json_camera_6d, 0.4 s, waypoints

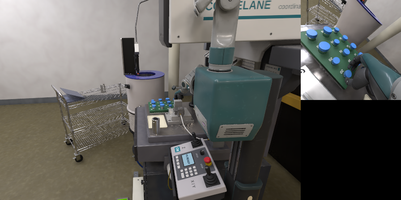R 227 29 1423, 3 93 36, -33 -33 89, 28, tips 15 25 124, 24 68 125, 6 69 126, -10 41 61, -21 39 56. Base. Camera 610, -3 -93 -36
{"arm": {"position": [0.227, 0.029, 1.423], "rotation": [-0.945, 0.143, -0.295, -0.327, -0.329, 0.886], "gripper": 0.028, "thumb": [0.015, 0.025, 0.124], "index": [0.024, 0.068, 0.125], "middle": [0.006, 0.069, 0.126], "ring": [-0.010, 0.041, 0.061], "little": [-0.021, 0.039, 0.056]}, "base": [0.000, 0.000, 0.000]}

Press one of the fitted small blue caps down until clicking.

{"arm": {"position": [0.226, -0.001, 1.411], "rotation": [-0.944, 0.143, -0.296, -0.327, -0.329, 0.886], "gripper": 0.028, "thumb": [0.015, 0.025, 0.124], "index": [0.024, 0.068, 0.125], "middle": [0.006, 0.069, 0.126], "ring": [-0.010, 0.041, 0.065], "little": [-0.021, 0.039, 0.059]}, "base": [0.000, 0.000, 0.000]}
